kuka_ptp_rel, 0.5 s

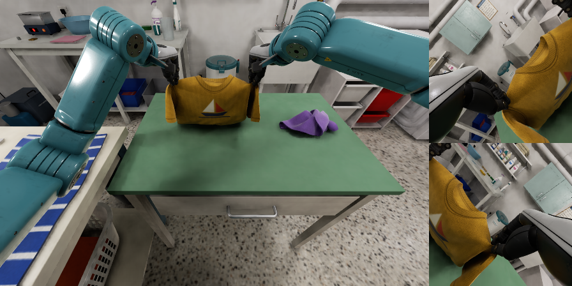R joints 109 33 -85 90 -125 62 -132, 680 -123 1052, 31 0 -95, 92 26 30, 0, tips 15 40 124, 22 50 126, 4 47 125. L joints 77 17 -34 91 27 -86 21, 680 128 1050, 31 0 -95, -92 25 -30, 0, tips 13 -43 124, 22 -46 124, 3 -51 125. Torso joints 227. Base. Head 0 46. Camera 183 0 1282, 70 0 -72, 0 -100 0

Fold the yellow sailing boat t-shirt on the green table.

R: PTP_REL {A1 -1.48, A2 -0.26, A3 -0.31, A4 -0.68, A5 7.38, A6 3.37, A7 -2.20}
R: GRIP(0.1)
L: PTP_REL {A1 -1.39, A2 -0.25, A3 0.14, A4 -0.55, A5 3.76, A6 -6.44, A7 0.49}
L: GRIP(0.4)
